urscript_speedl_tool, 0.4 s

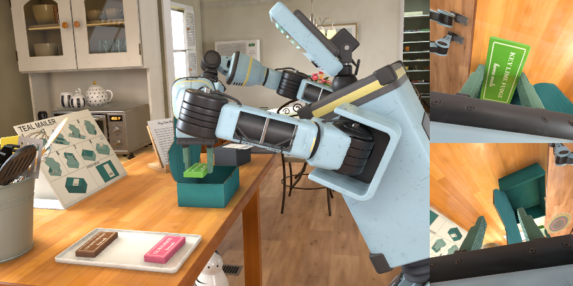R -51 218 1620, -16 92 -37, 91 -1 -41, 56. L -61 320 1280, -1 100 -1, -97 0 26, 55. Base. Camera 1365, -1 19 98, 100 5 0

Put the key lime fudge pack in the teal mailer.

speedl(in_tool([0.000, 0.000, 0.000, 0.00, 0.00, 0.00]), a=5) # right
rq_move(126) # right
speedl(in_tool([-0.231, -0.003, 0.016, 0.00, -0.01, -0.02]), a=5) # left
rq_move(157) # left
set_base([0.000, 0.000, 0.000])
